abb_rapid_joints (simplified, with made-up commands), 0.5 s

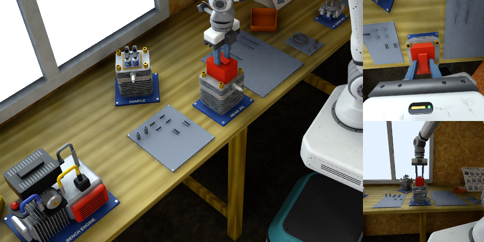R joints -21 9 110 0 61 33, 471 162 200, 0 1 -100, -20 -98 0, 32. Torso joints 464. Base. Camera -150 1203 1247, 41 -53 -74, -83 -56 -6
MoveAbsJ [-21.4,8.8,109.9,0.4,61.3,32.8], v10, fine, tool0;
g_MoveTo 32.0;
Set_torso [464.0];
Set_base [0.0,0.0,0.0];

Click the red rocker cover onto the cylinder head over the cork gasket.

MoveAbsJ [-21.4,6.4,104.4,0.3,69.1,32.9], v150, fine, tool0;
Set_base [-0.1,0.0,0.0];
